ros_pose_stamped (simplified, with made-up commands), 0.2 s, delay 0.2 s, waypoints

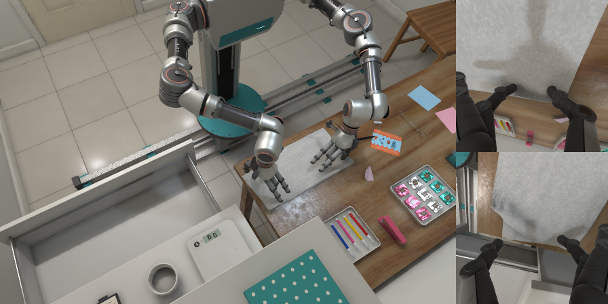R 699 -272 803, -1 0 -100, 93 37 -1, 93, tips 0 -60 145, 23 102 129, 0 51 146, -23 102 129. L 760 41 775, 24 -19 -95, 4 98 -19, 50, tips 0 35 145, 23 -103 129, 0 -33 147, -23 -102 129. Base. Camera 1056 -612 1857, -43 24 -87, 48 88 1
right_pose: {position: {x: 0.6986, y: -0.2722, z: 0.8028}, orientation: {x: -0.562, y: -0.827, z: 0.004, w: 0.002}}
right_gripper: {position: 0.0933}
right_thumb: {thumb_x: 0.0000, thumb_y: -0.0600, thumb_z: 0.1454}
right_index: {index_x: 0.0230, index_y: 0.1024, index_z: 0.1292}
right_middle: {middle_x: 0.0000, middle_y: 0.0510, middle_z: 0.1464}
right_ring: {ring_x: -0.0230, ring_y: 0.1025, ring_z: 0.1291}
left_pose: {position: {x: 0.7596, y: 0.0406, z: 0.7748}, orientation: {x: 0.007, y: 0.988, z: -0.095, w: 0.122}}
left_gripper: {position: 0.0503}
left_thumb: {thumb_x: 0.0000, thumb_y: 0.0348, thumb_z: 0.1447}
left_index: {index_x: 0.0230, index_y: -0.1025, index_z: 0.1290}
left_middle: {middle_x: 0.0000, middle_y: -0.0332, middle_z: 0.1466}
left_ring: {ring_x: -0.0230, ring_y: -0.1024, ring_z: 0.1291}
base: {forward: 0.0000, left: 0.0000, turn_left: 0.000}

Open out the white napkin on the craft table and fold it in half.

right_pose: {position: {x: 0.6779, y: -0.2604, z: 0.8052}, orientation: {x: -0.437, y: -0.900, z: 0.009, w: 0.002}}
right_gripper: {position: 0.0647}
right_thumb: {thumb_x: 0.0000, thumb_y: -0.0474, thumb_z: 0.1444}
right_index: {index_x: 0.0230, index_y: 0.1027, index_z: 0.1290}
right_middle: {middle_x: 0.0000, middle_y: 0.0322, middle_z: 0.1464}
right_ring: {ring_x: -0.0230, ring_y: 0.1034, ring_z: 0.1282}
left_pose: {position: {x: 0.7598, y: 0.0406, z: 0.7719}, orientation: {x: 0.003, y: 0.988, z: -0.094, w: 0.121}}
left_gripper: {position: 0.0506}
left_thumb: {thumb_x: 0.0000, thumb_y: 0.0352, thumb_z: 0.1448}
left_index: {index_x: 0.0230, index_y: -0.1028, index_z: 0.1288}
left_middle: {middle_x: 0.0000, middle_y: -0.0334, middle_z: 0.1462}
left_ring: {ring_x: -0.0230, ring_y: -0.1027, ring_z: 0.1288}
base: {forward: 0.0000, left: 0.0000, turn_left: -0.001}
